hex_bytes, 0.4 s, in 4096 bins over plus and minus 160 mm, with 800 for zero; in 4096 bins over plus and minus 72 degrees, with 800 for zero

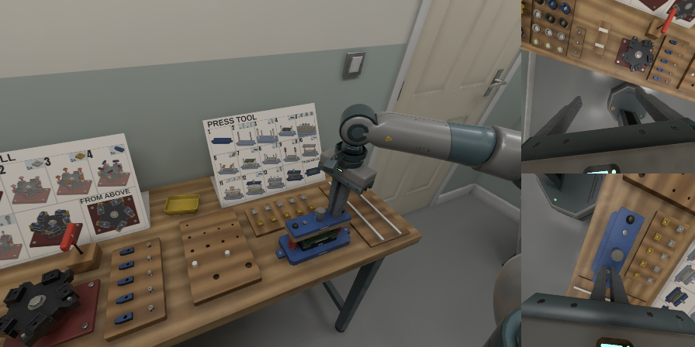R 203 483 463, 0 100 0, -58 0 81, 9. L -502 296 65, 0 100 0, 68 0 74, 128. Base. Camera 1422, 0 61 80, 100 0 0

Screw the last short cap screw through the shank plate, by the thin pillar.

80580F802809802ABEDAB800800800800800800000800800800
